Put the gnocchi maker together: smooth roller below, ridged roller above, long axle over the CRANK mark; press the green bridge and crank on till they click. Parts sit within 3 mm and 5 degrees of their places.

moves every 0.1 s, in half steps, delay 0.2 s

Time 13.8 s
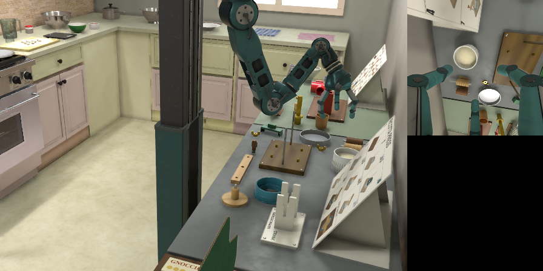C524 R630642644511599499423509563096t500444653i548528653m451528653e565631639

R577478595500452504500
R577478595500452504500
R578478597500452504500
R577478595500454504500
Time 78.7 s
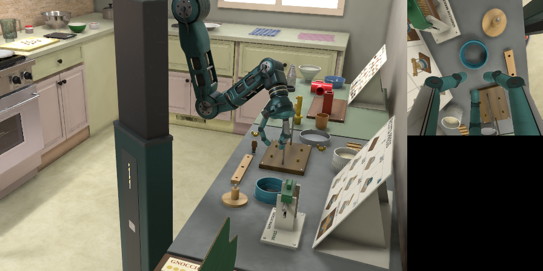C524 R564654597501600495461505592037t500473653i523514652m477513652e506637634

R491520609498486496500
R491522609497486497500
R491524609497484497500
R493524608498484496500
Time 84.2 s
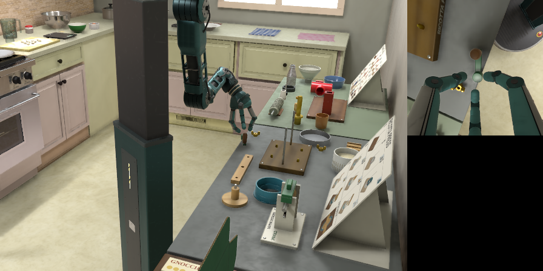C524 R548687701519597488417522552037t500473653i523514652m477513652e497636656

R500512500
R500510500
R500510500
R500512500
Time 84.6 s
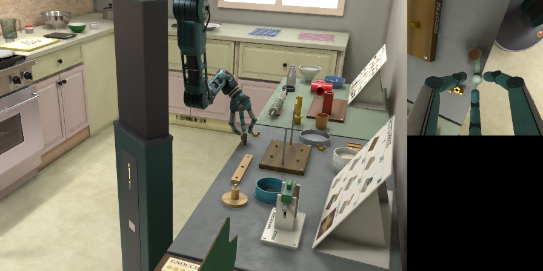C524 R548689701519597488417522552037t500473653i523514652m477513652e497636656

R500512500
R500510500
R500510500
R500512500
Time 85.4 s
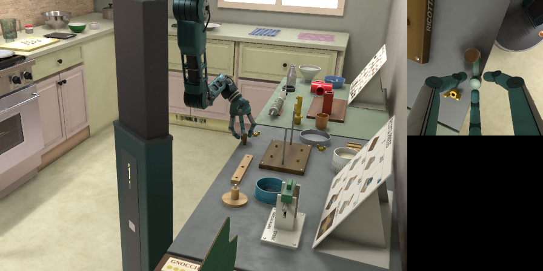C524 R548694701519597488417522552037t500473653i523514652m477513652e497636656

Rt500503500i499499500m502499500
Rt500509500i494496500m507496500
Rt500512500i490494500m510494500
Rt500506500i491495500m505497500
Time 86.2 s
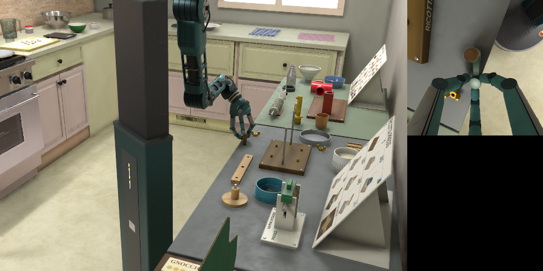C524 R548694701519597488417522552022t500481653i516509653m482510653e497636656

Ri480489488m522487487
Rm521488488
Ri481489489
Rt500516492
hold
R500498500
R500476500
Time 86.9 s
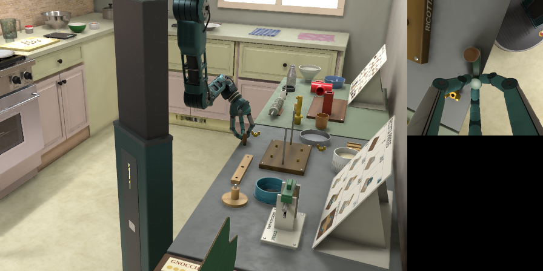C524 R548694701519597488417522552020t500483652i516509652m484509652e497636656

R500450500
R500430500m520488489
R499422498t500517491i480489488m521488488
R500434500t500519490i478487486m523486486
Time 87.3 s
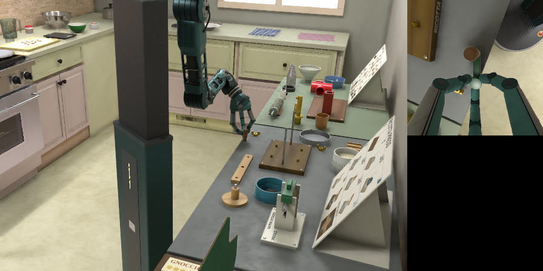C524 R548685701519597488417522552020t500483652i516509652m484509652e497636656

R500456500t500521489i475486484m526485484
R500478500t500522488i474485482m527484482
hold
R500498500t500521489i474486483m526485483
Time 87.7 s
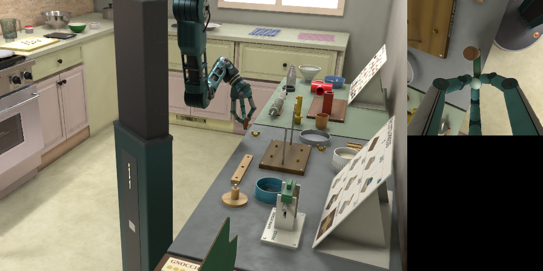C524 R548674701519598488417522552019t500484652i516509652m484509652e498636657

hold
hold
B496500495
Rt500520489i475486484m525486484 B488500485
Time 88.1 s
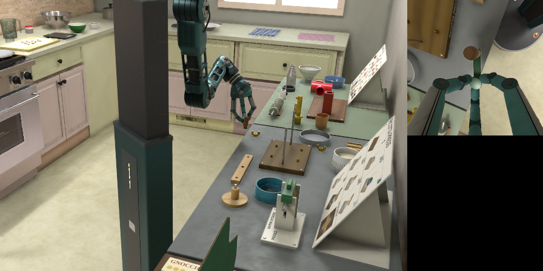C524 R548674701519598488417522552019t500484652i516509652m484509652e498636657

R499500498 B479501473
R498498495 B470501461
B462502452
B455502443
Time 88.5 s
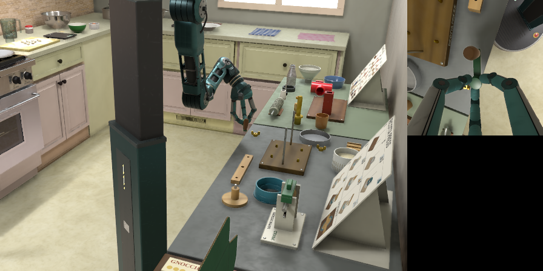C524 R547675691518598487421522558019t500484652i516509652m484509652e493636651

B450503436
B445503430
B441504426
R497498499 B439504423
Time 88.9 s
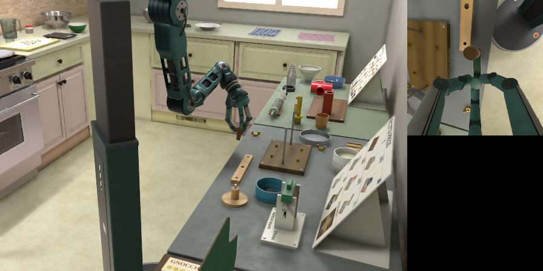C524 R539674665515598484434522572019t500484652i516509652m484509652e478636636

B439505422
B440505424
B442504427
B446504434
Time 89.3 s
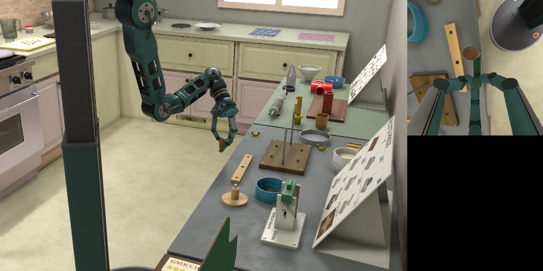C524 R519674632510598481455522587019t500484652i516509652m484509652e457636622

B450503438
B457503446
B464502455
R505502502 B472502465
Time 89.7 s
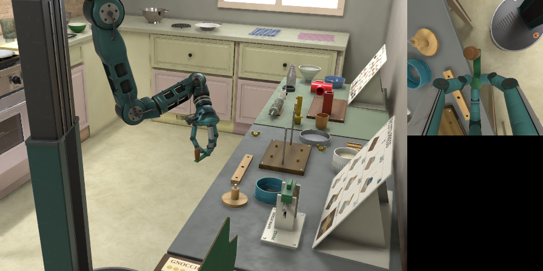C524 R503674615507598479470522593019t500484652i516509652m484509652e437636614

Ri475487483m525487484 B480501476
R505502502i475487483m525487484 B489501487
R503502503i475487483m525487484 B497501494
Ri474487483m526487484 B503501489
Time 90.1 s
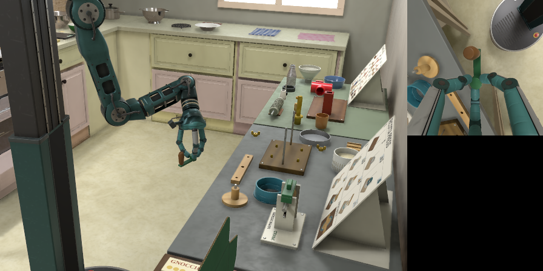C524 R494674608505598478477522595019t500484652i516509652m484509652e428636613

Rt500515493i480490489m520490489 B507501477
R503500497t500514493i481491489m519491490 B511501464
Ri481491489m519491490 B514500453
R501500497i481491489m519491490 B517500443
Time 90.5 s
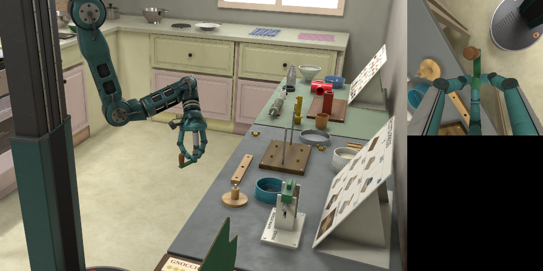C524 R497674603504597478482522596019t500484652i516509652m484509652e431636610

Ri481491489m519491490 B519500435
Ri481491489m519491490 B521499428
R499500498t500514493i481491489m519491490 B523499421
Ri481491489m519491490 B524499418
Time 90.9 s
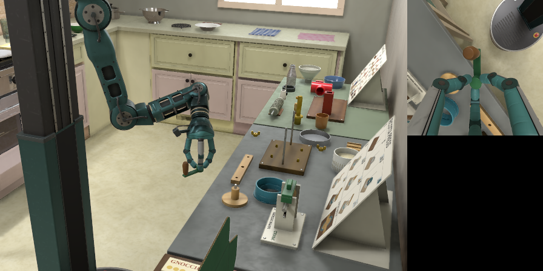C524 R502674582500597478499522597019t500484652i516509652m484509652e438636601

Ri481491489m519491490 B525498415
Ri481491489m519491490 B525498414
Ri481491489m519491490 B524498418
Ri481491489m519491490 B523498422
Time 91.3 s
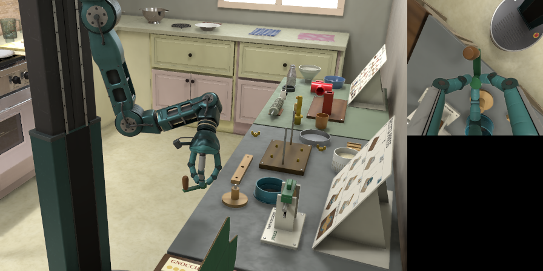C524 R502674551494598479525522594019t500484652i516509652m484509652e445636588

Ri481491489m519491490 B521498428
Ri481491489m519491490 B519498436
Ri481491489m519491490 B517499445
Ri481491489m519491490 B514499456
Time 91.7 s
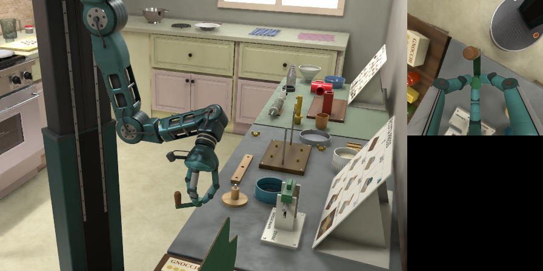C524 R498674530490598480542522588019t500484652i516509652m484509652e449636575

R501500502i481491489m519492490 B510499467
Ri481491489m519492490 B506499479
Ri481491489m519492490
R500498504i481491489m519492490
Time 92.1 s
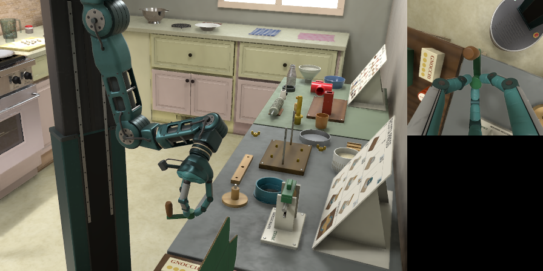C524 R494674518488598481551522583019t500484652i516509652m484509652e449636568

Ri481491489m519492490
Ri481491489m519492490
Ri480491489m519492490
R501500497i480491489m519492490
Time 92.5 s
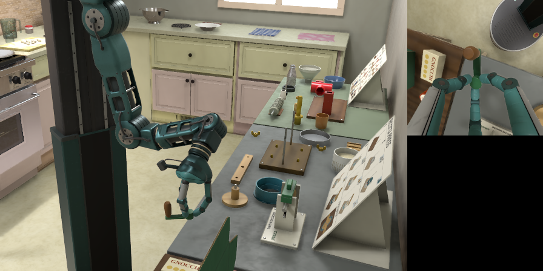C524 R493674519489597481551522583019t500484652i516509652m484509652e449636568

Ri480491489m519492490
Ri480491489m519492490
Ri480492489m519492490
Ri480492489m519492490
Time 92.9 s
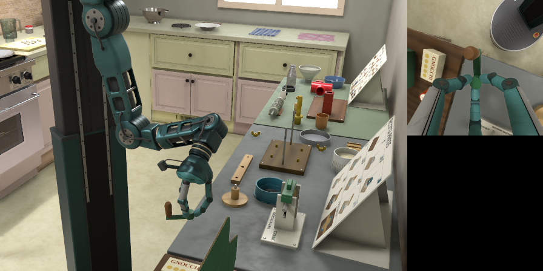C524 R494674518488598481551522583019t500484652i516509652m484509652e450636568

R502498499i480492489m519492490
R512492497506494493500i480492489m519492490
R524484496511488484500i480492489m519492490
R535476495516484478500i480492489m519492490
